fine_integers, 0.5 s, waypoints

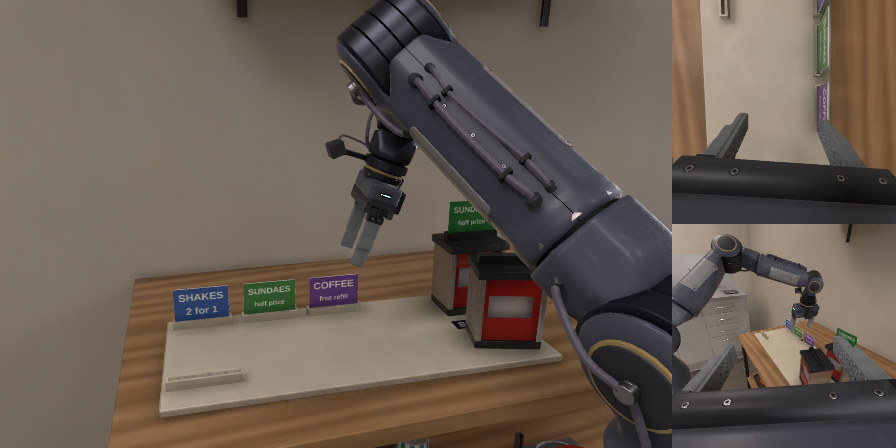R 348 -68 347, 23 97 -7, 97 -22 9, 110. L 545 415 157, -5 34 -94, 99 14 0, 80. Base. Camera -277 451 442, 96 -1 -28, -1 -100 1
34792,-6804,34743,-13936,-12205,-14007,11000,54500,41472,15656,-18717,-21652,-3265,8001,0,0,0

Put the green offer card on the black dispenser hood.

34807,-6742,34739,-13927,-12209,-14014,11000,55940,55249,12047,-17626,-22244,-3208,8001,3,-3,1
